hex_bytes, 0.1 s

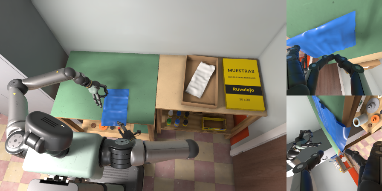R -250 1297 379, -64 32 70, -4 90 -44, 58, tips 0 -38 145, 23 101 131, 0 37 147, -23 103 129. L -349 1232 605, 51 85 -8, 43 -18 89, 0, tips 0 9 144, 23 -90 138, 0 -5 146, -23 -95 136. Base. Camera 2150, -6 90 43, 100 6 0

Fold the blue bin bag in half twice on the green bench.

7FA85A7F68B27F97648A0800800800800800800800800800800800800800800800800800800FFF800800800800800800800800800800800800800800800
